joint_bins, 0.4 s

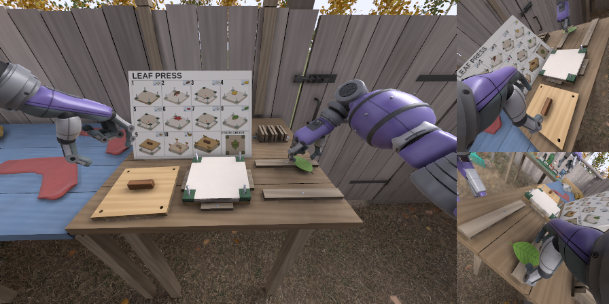R joints 117 35 -62 45 -74 102 92, 612 -248 23, 0 0 -100, -20 98 0, 35, tips 15 12 111, 15 82 112, 6 44 74, -10 40 66. L joints 118 73 -52 118 95 -82 12, 472 247 152, 0 0 -100, -83 56 0, 42, tips 15 -8 117, 15 -86 119, 6 -44 74, -10 -40 66. Torso joints 277. Base. Head 0 35. Camera 213 0 336, 82 0 -57, 0 -100 0

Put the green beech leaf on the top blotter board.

123 131 129 134 128 122 133 95 128 128 128 128 128 128 128 128 128 128 128 128 128 128 128 128 128 128 128 112 128 128 128 128 128 128 128 128 128 128 128 128 128 128 128 128 128 128
